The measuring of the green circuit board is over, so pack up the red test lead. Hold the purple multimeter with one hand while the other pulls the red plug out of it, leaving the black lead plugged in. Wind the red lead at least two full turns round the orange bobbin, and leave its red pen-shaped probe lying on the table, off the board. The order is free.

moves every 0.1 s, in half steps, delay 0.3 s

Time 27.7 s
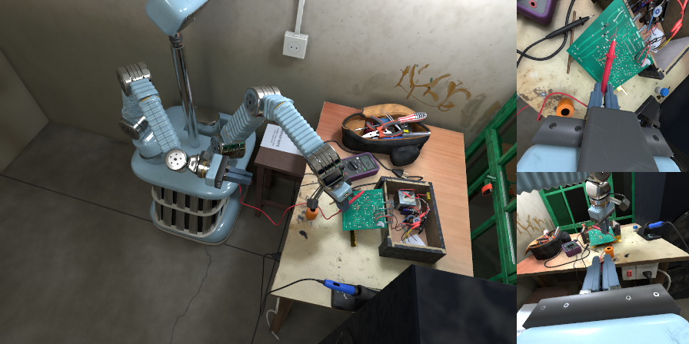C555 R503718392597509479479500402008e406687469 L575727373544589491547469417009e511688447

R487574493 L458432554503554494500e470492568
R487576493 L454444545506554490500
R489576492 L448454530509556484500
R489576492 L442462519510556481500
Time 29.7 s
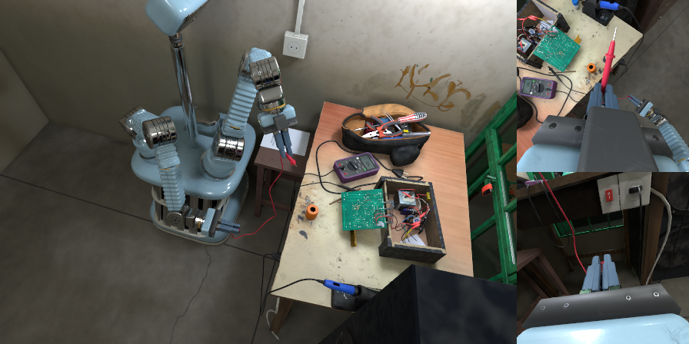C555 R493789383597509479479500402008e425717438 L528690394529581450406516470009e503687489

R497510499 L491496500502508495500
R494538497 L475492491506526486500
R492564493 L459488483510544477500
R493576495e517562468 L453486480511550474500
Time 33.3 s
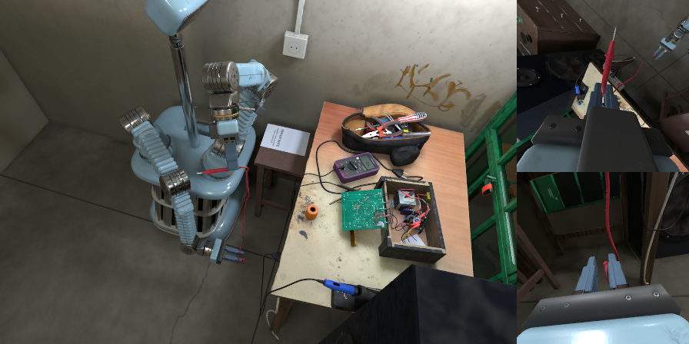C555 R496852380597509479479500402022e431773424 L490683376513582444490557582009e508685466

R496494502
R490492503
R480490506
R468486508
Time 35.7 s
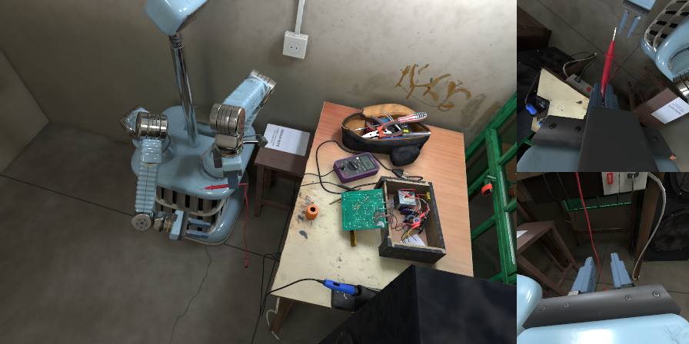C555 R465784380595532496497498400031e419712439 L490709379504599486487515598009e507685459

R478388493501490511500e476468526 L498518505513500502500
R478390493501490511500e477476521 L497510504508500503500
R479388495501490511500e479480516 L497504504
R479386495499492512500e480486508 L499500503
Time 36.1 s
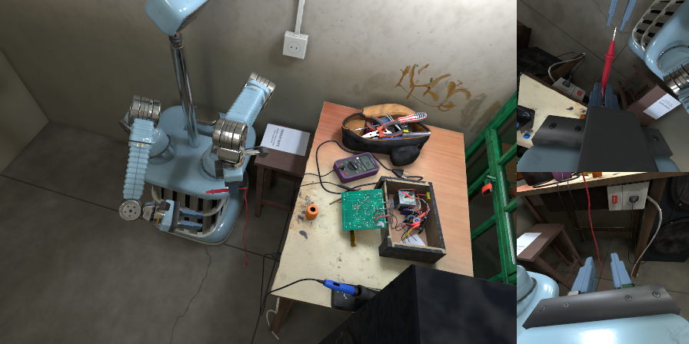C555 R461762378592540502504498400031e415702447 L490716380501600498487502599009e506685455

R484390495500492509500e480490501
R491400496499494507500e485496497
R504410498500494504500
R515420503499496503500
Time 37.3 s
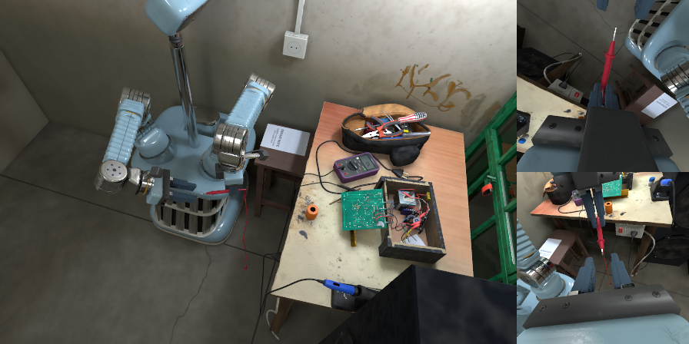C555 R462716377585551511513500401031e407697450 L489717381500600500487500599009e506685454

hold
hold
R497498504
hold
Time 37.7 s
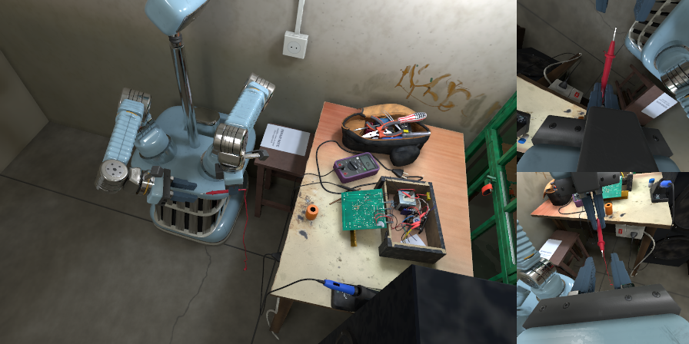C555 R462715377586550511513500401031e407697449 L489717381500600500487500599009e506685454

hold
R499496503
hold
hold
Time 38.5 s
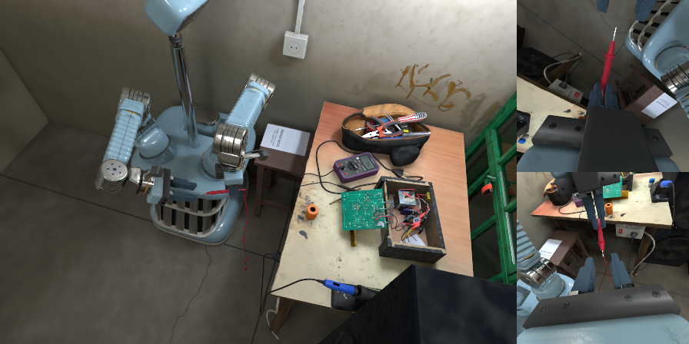C555 R462715377586550511513500401031e407697450 L489717381500600500487500599009e506685454

E391501
E369501
E361501
E367501
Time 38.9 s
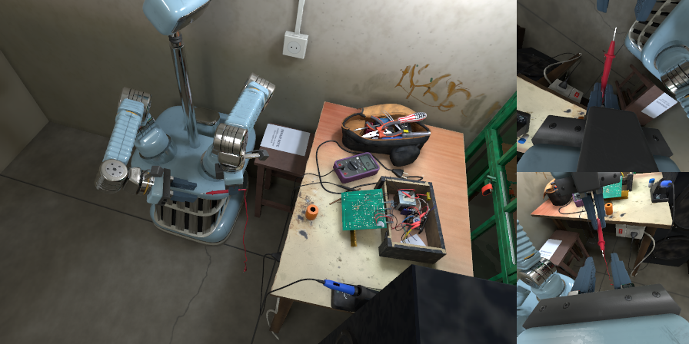C555 R462715377586550511513500401031e407697450 L489717381500600500487500599009e506685454

E388501
E421500
hold
hold
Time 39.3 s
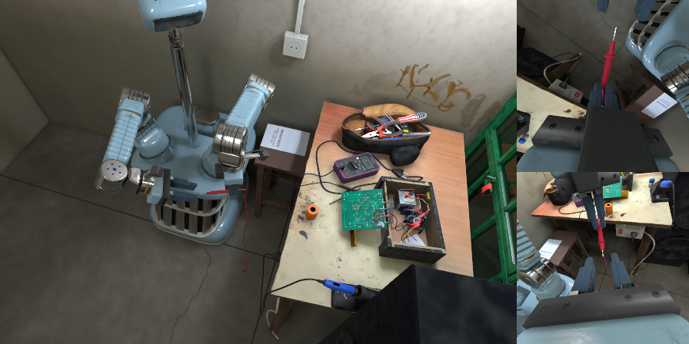C555 R462715377586550511513500401031e407697450 L489717381500600500487500599009e506685454

hold
hold
hold
hold
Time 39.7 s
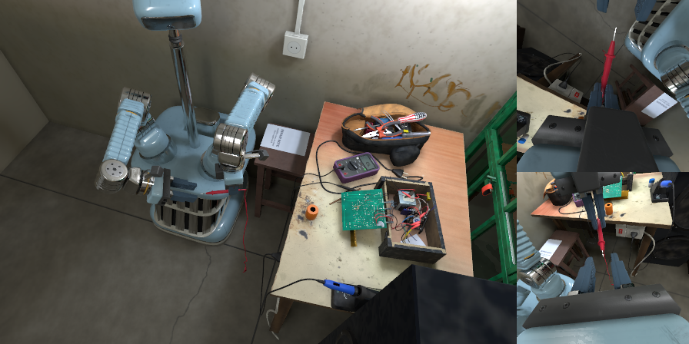C555 R462715377586550511513500401031e407697450 L489717381500600500487500599009e506685454

hold
R507496505
R519496507500500500497
R537498507
R549498509e528510502
R553498509
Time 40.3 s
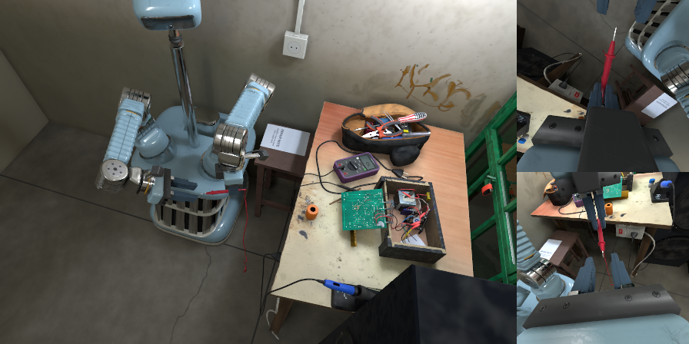C555 R463715377586550511513500401030e407697450 L489717381500600500487500599009e506685454

R549498511
R541498507
R537498507500500498496
R533496506
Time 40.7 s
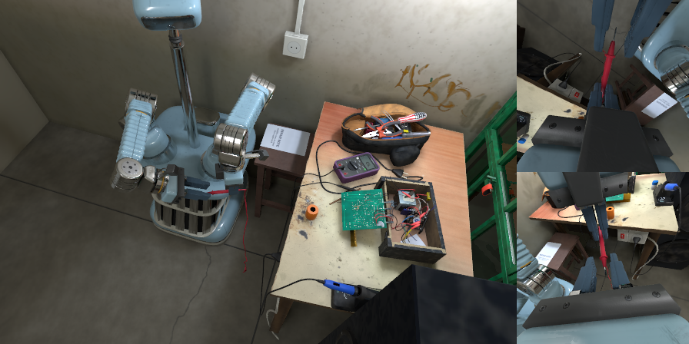C555 R472715379585551512513500401028e412698450 L490717381500600500487500599009e506685454

R529496506
R524496505
R518496504
hold
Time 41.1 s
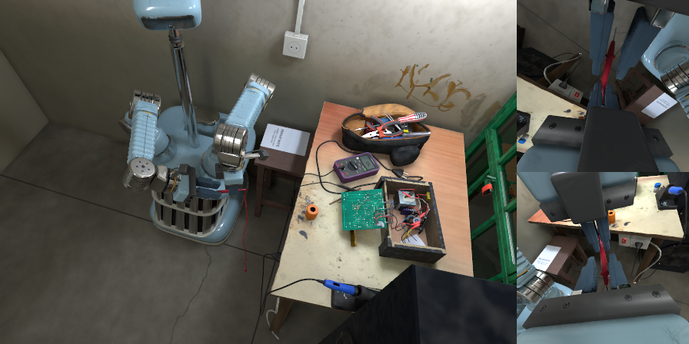C555 R480715380586550512513501401024e415700450 L489717381500600500487500599009e506685454

hold
hold
R497496504498500500476
hold
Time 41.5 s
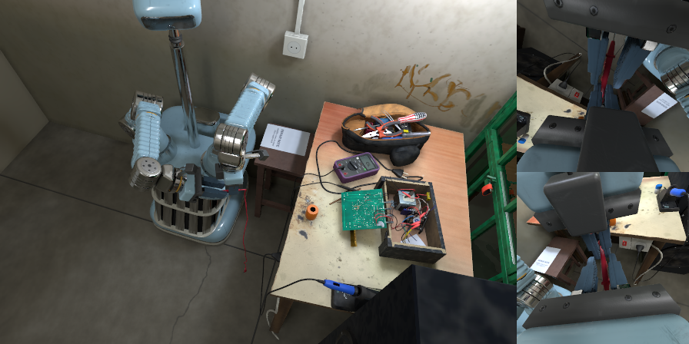C555 R483715380586550512513501401024e416701450 L489717381500600500487500599009e506685454

hold
R500498502
hold
hold
hold
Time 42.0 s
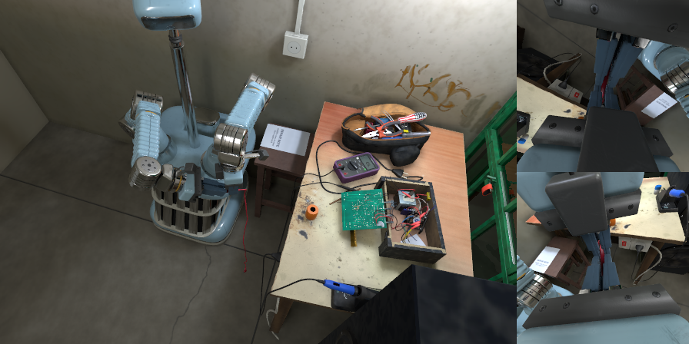C555 R483715380586550511513500401009e416700451 L489717381500600500487500599009e506685454

hold
L498496502500500500529
hold
hold
hold
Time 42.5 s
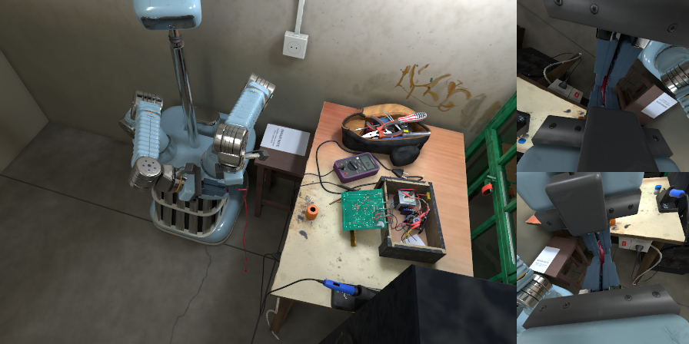C555 R483715380586550511513500401009e416700450 L489717381500600500487500599009e506685454

hold
hold
L500494502
L500486502
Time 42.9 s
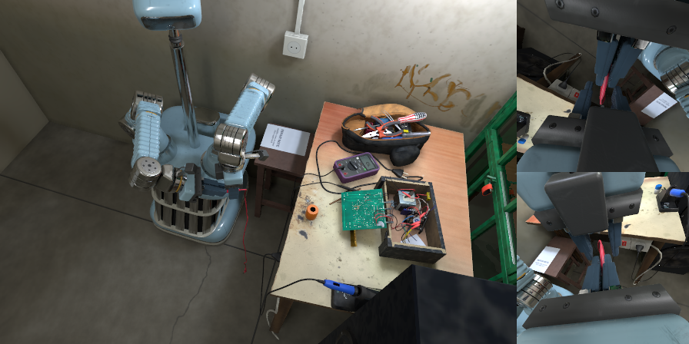C555 R483716380586550511513500401009e416700450 L489717381500600500487500599038e506685454

L502478502500500500504
L508468503
R497496504 L520470501500500500507
R496496503 L540476501
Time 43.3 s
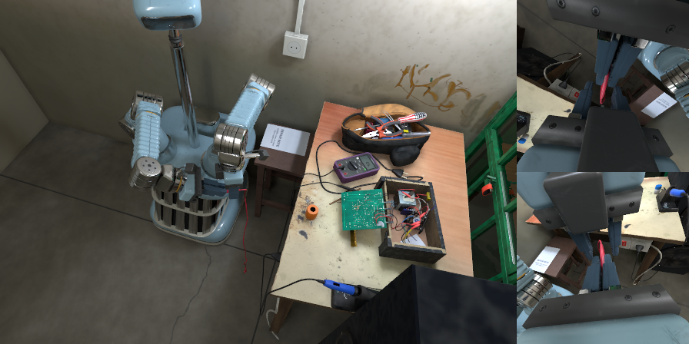C555 R483716380586550511513500401009e416700450 L489717381500600500487500599038e506685454

R492496503496500499500 L563490500500500498504
R486498502494500499500 L585504501
R479498503490498499500 L599518499500500500503
R473500505488498498500 L607526498
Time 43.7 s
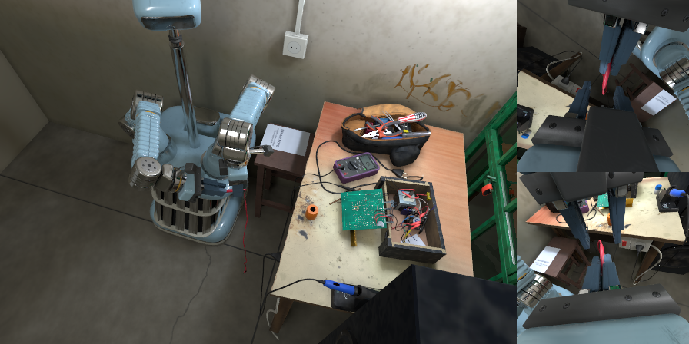C555 R483715380586550511513500401009e416700451 L494712380499600501487499599045e506685452

R467500504486498498500 L609526498498500500504
R461500503484496498500e492486517 L607526500498500498500
R455498502480496495500e488486517 L609526498498500498503
R451500504478496495500e483482520 L605528498500500498500
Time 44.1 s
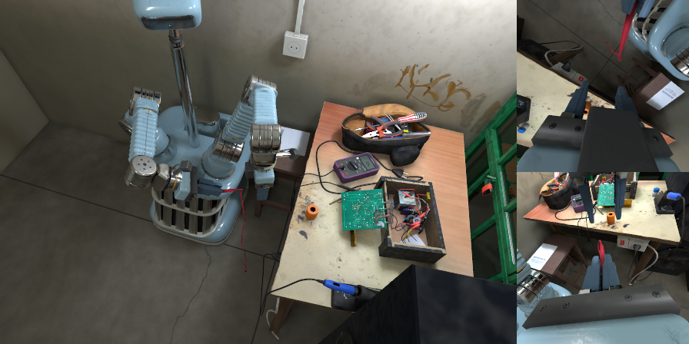C555 R479716380586550509514494401009e414698453 L512715380499600501487499599052e508685454

R445502505476496495500e475480521 L600528495
R437500504472494496500e471478520 L589528496
R431500505470494496500e469480520 L576526492
R427500504467494494500 L560524492
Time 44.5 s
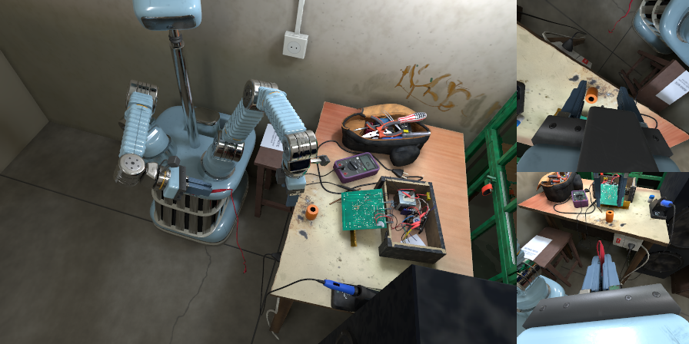C555 R471716380588548505516481403009e412694457 L534721379499600500487499599059e509687451

R421502506465494493500 L541520491498500498503
R417502505463492493500 L525512495
R410502506461492493500e454484514 L512506498
R408502506459492493500e454486512 L504500501500500500500
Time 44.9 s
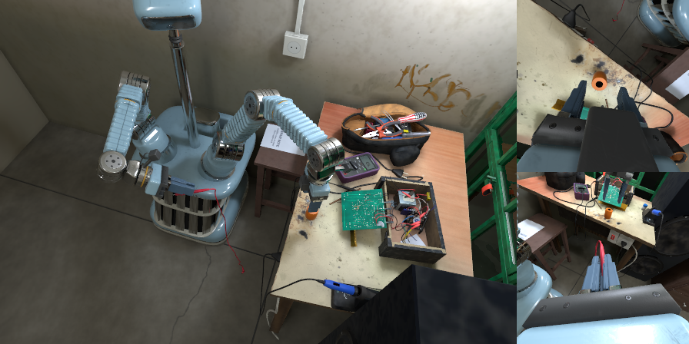C555 R458717381589545498518461410009e405690462 L550727378499600501487499599059e511689444

R404502506459492493500e452488510
R408502506459492493500e453492506
R412502507461492493500
R418500507463492493500
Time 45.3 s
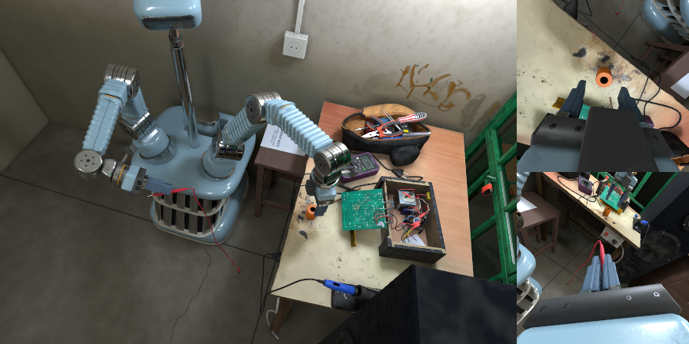C555 R441718382592538491519437425009e395686466 L554729377500600500487500599062e512690442

R425500506466494496500
R431500505468494496500
R437498506471494494500e475504491
R441500506474494495500e480506487
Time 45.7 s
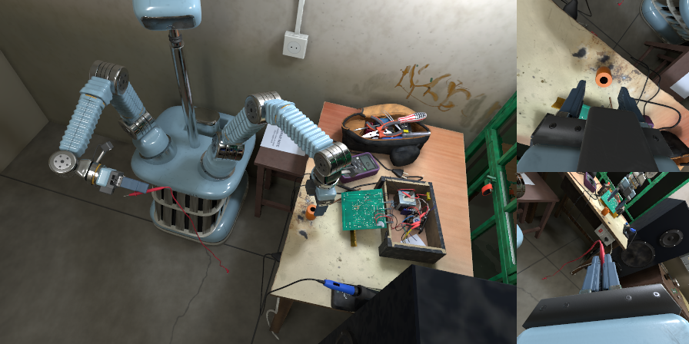C555 R425719382594531487519420443009e385685467 L554729377500600500487500599062e512689442

R447500505476496495500e479506487
R453500504478496495500e479506487
R459498505482496496500e483504488
R463498505484498498500e487504490
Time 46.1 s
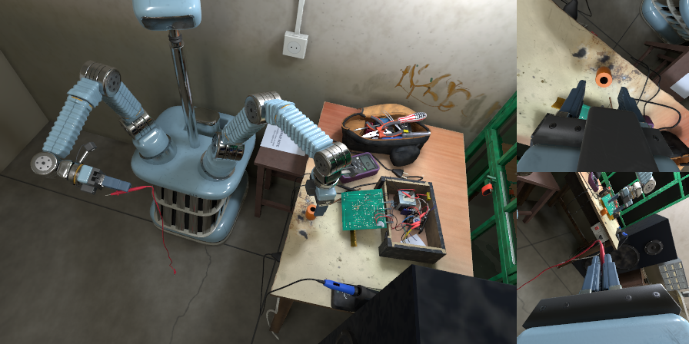C555 R410720383596524484517408464009e379685466 L554729377500600500487500599062e512690442

R471498504486498498500
R477498503490498499500
R484498502492498497500
R488498502
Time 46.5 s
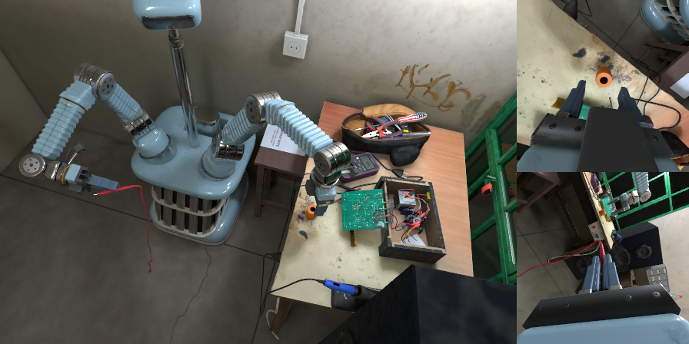C555 R402720384597520484516404477009e376686464 L553729377500600500487500599062e512689442

R494498503e488502500
hold
hold
hold
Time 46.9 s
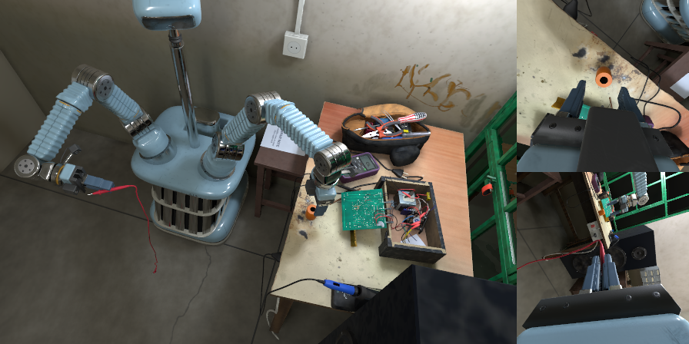C555 R398720384597517484514403483009e374687463 L553729377500600500487500599062e512689442

R500496502498500500500
hold
hold
L498504502500500500497
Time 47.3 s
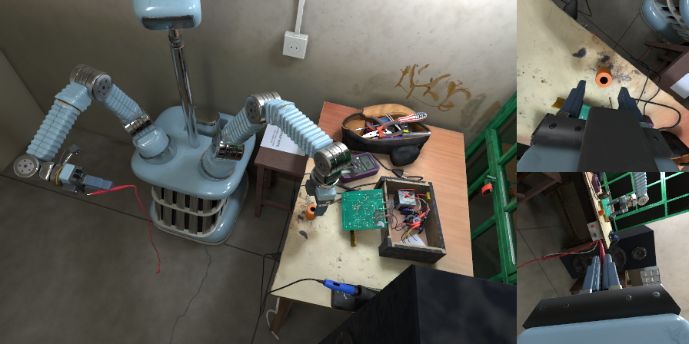C555 R398720384597517484514403483009e373687463 L554729377500600500487500599062e512690442

L497514504500500500494
L496528503
L495536505500500500497
L497536504
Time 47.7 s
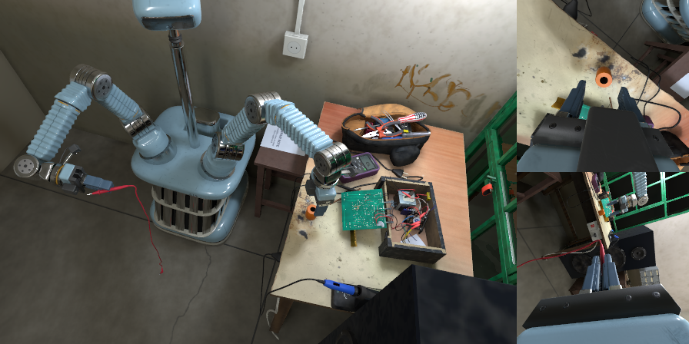C555 R398720384597517484514402484009e373687463 L553730377500600500487499599059e512690442

L499530504
L500522502
L498512502
hold
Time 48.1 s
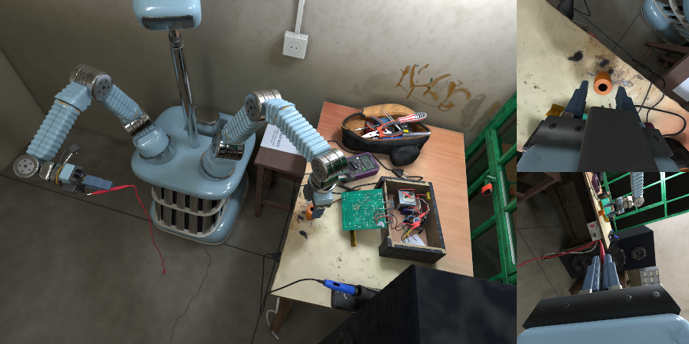C555 R398720384597517484514402484009e373687463 L553737377500600501487499599053e512689444

L499498504
hold
L500496502500500500460
L498496502500500500460
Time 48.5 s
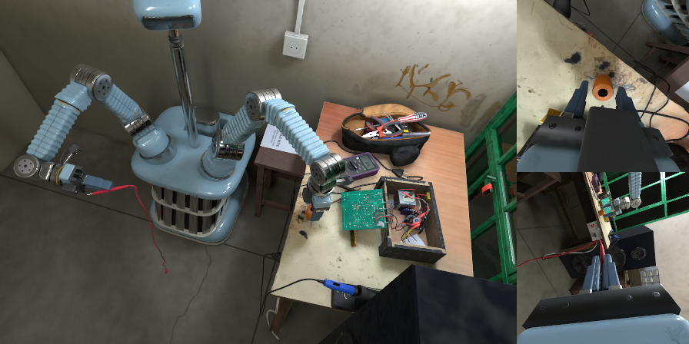C555 R398720384597517484514402484009e373687463 L553740377500600501487499599053e512689445

L498496502500500500460
L498496502498500500490
L500496502498500500490
L500496502500500500490
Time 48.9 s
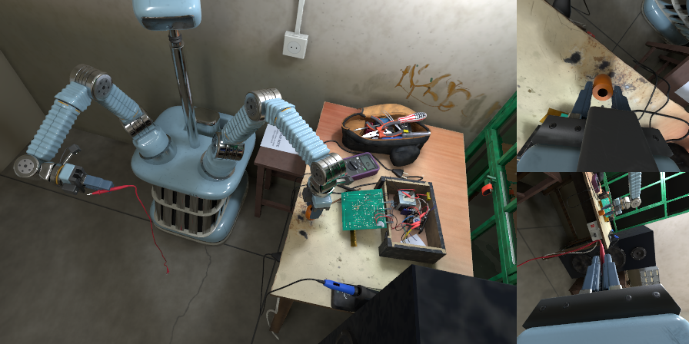C555 R398720384597517484514402484009e373687463 L553740377500600501487499599037e512689445

hold
hold
hold
hold
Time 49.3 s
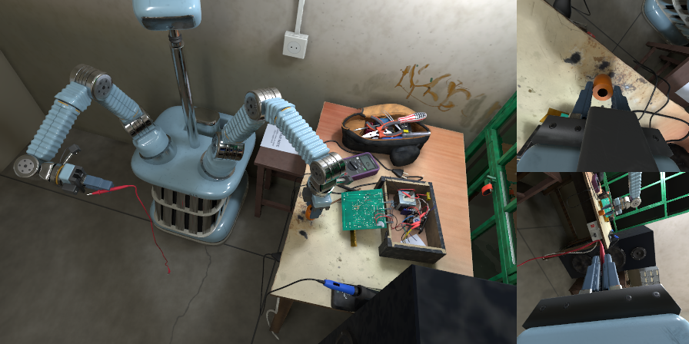C555 R398720384597517484514402484009e373687463 L553740377500600500487500599037e512689445

hold
hold
R498494502486498502500 L496492503
R500492502473494505500 L491486505
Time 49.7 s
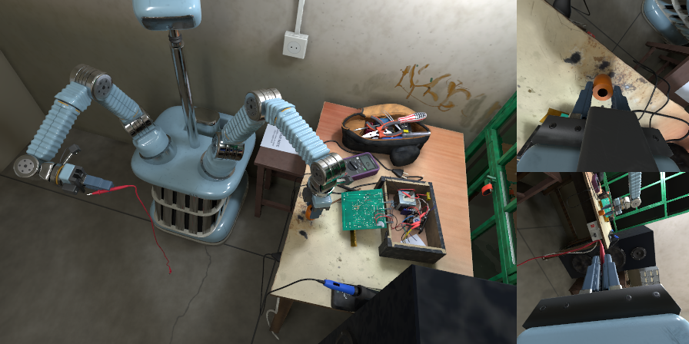C555 R398720384597517484514402484009e373687463 L553740377500600501487499599037e512689445

R500492502465494505500 L481476504
R500492502465494505500 L469470502499502504500
R499492504465494505500 L446470495498502512500
R499490504465494507500 L423472488497504522500
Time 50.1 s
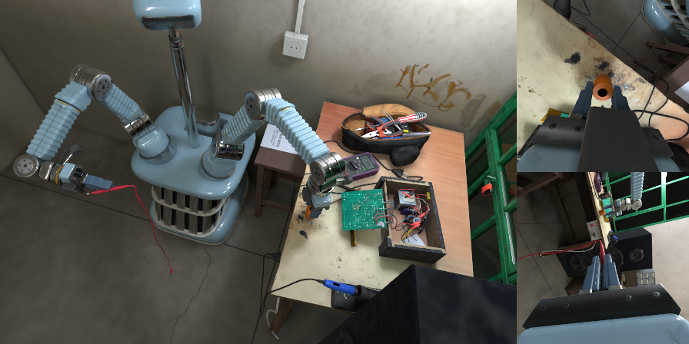C555 R398720384597517484516402492009e372687463 L552739377500600501487499599037e512689445

R499492504465494505500 L402478479498506530500
R499492504463494505500e502500498 L386484475497508536500
R499492504465494505500 L379488472497508540500
R501492504465494507500 L377488470497508540500
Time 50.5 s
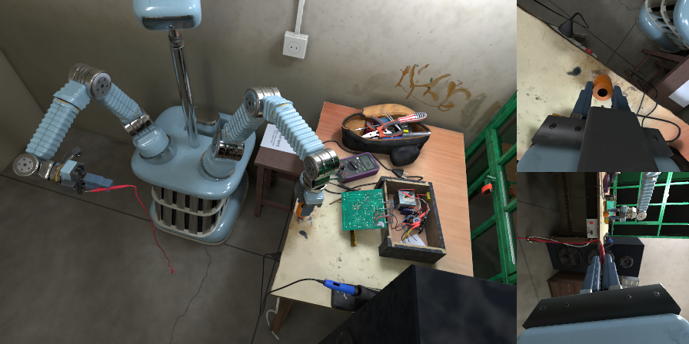C555 R398719384597517484520403517009e371686464 L543735376492600500488499599037e511688447

R501490504465492505500 L375488469498508542500
R499492504465492505500 L373488469498508542500
R499492506465494505500 L376492476498506542500
R499492506465494505500 L381494482498506542500
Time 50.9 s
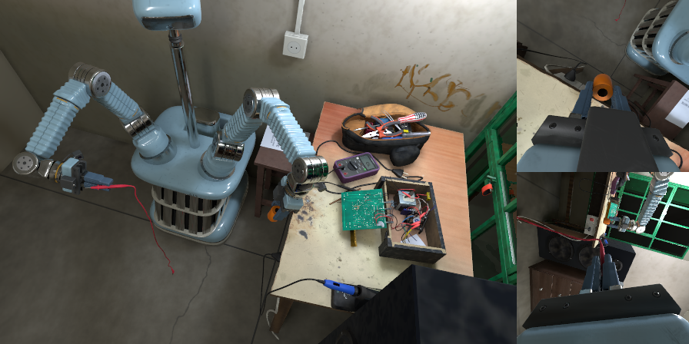C555 R398717384597517483523411541009e371686465 L520732370468595499494499600037e510688445

R501492506463494505500 L386502491498506542500
R501494506465494505500 L391506498498506542500
R501494508465494505500e501498504 L393510504500506542500
R499494506465494505500 L394512506502506543500
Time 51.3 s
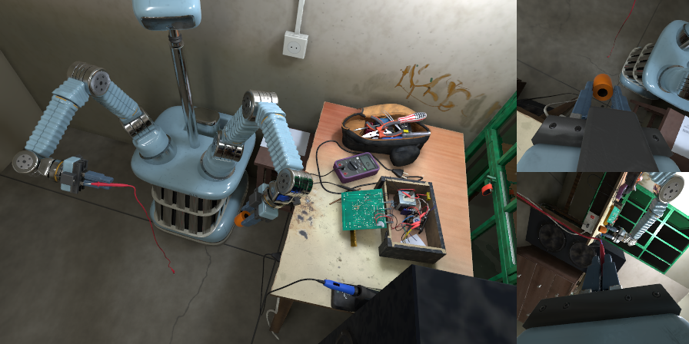C555 R398717385597517484524423559009e370686466 L499731366446584500498498600037e509688442

R499494506465494505500 L396514506503506541500
R501494506465494505500 L398514507503506541500
R501494508465494505500 L398512509503506541500
R501496508465494505500 L398512507502504543500
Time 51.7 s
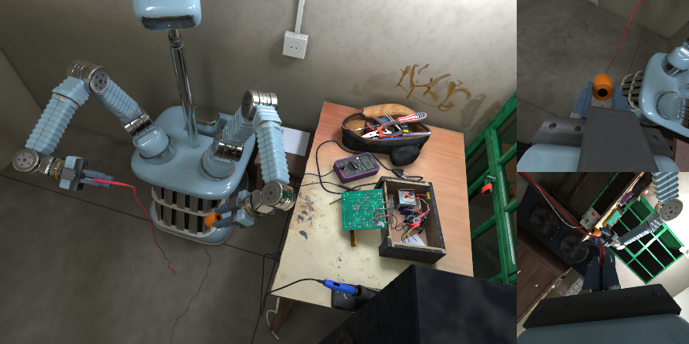C555 R399716386597517484523441577009e370685467 L477733365425566504503499600037e508688442

R499496508465494505500 L398512507502504543500
R501496506465494507500 L400512507502504543500
R501496506465494507500 L404510508501506538500
R501494508465492505500e502498502 L410508508501504536500
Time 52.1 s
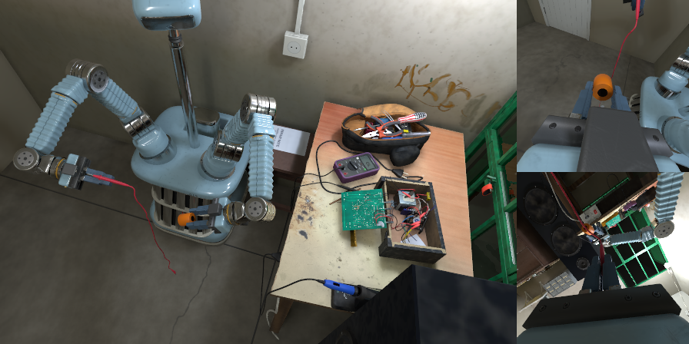C555 R399715387597517484521465591009e368685469 L454736366408539509509498600037e507689438

R499496508465492505500e502498500 L418504511502504533500
R501496508465494505500e502500502 L426502510504504531500
R501498508465494505500 L434500511505504527500
R501498508463494505500 L436498512505502525500
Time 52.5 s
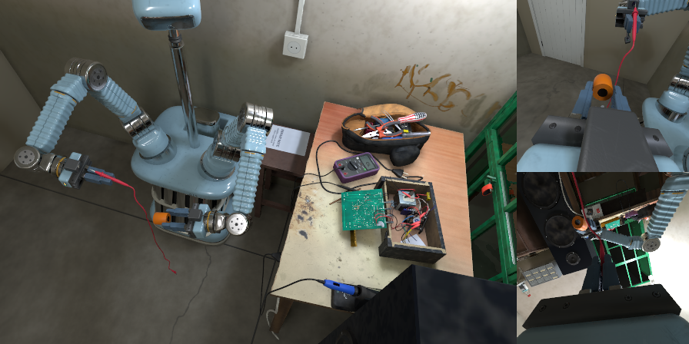C555 R399715388597517484518489598009e367685471 L435739367402513513513500599037e505692429

R499498508465494505500 L446496513503502521500
R501498508465494505500 L454496512502502518500
R501498506465494505500 L469496508500500514500
R501498506467494506500 L477496505501500508500
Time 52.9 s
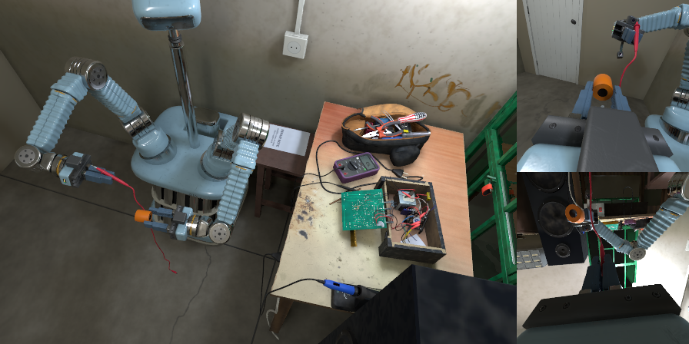C555 R399715389597517484514514598009e367685472 L421739369401493515516499599037e501695421

R499498506479496503500
R499498504492498503500
L500498502
L500498502500500502500
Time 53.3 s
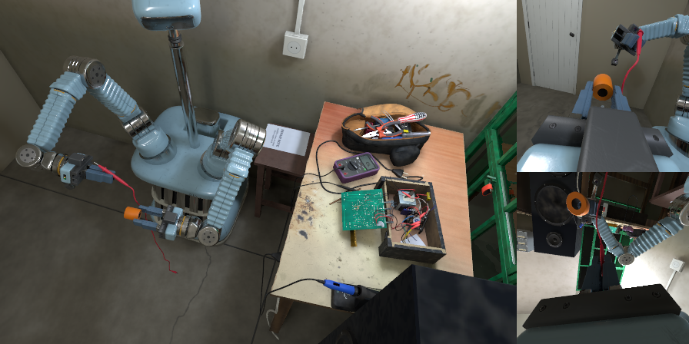C555 R399715390597517484509538592009e366685473 L414739371403483516516500599037e499698416

hold
hold
hold
hold
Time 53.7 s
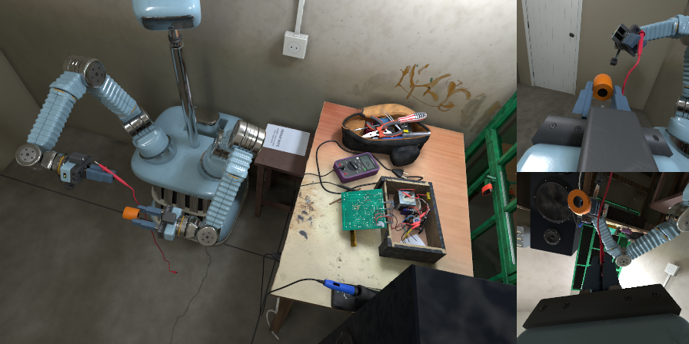C555 R399716390597518484507541591009e366684473 L413739371403483516516500599037e499698416

hold
L502498502
hold
hold
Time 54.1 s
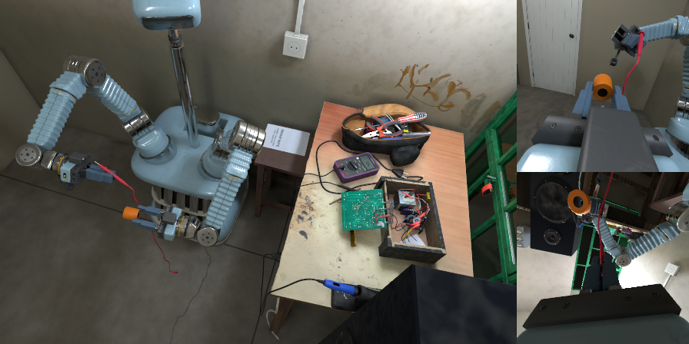C555 R399716390597518484507541591009e366684473 L413739371403482516516500599037e499698416

hold
R501492496 L501500506
R499488490 L500504512
R498486482 L502508518
R497486473 L501508524
R502490466 L502506529
R507492459 L505504535
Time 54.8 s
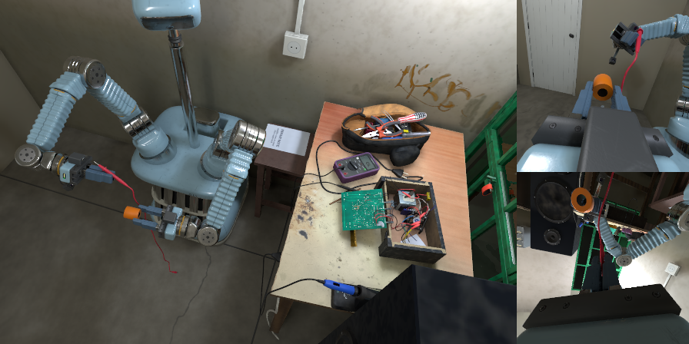C555 R399715389597518484507541591009e366685472 L413740372403482516516500599037e499698416

R515492448e526516443 L506506543
R521490434e529522433 L507508553
R522498424e526532425 L508502560
R517510419e519542420 L511490566
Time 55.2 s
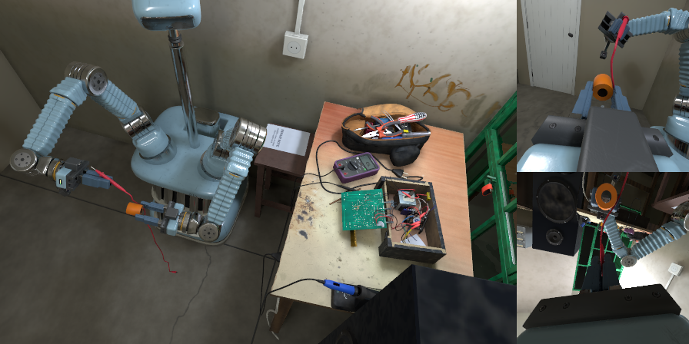C555 R400713382597518485507541591009e369686466 L414742377403482516516500599037e500697418

R508528422498502498500e512548421 L514470564
R502542426e506550424 L516454561
R493562432e498554427 L519434557
R484578439e493558430 L521418551
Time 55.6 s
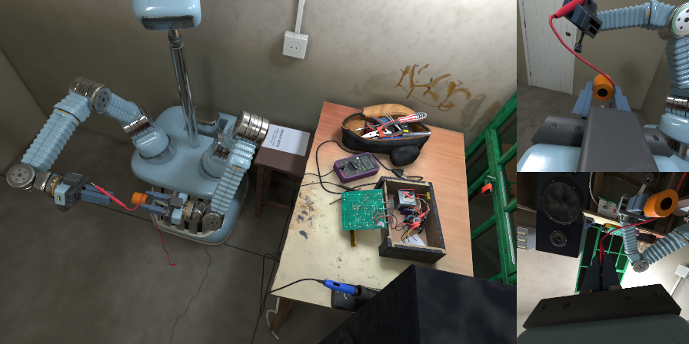C555 R404713368597518485506541591009e374692451 L416743388403482516516500599037e502693424

R475592456e491556442 L523402539
R473602474 L523390523500502500500
R476606501 L520386505
R477606519 L516386488
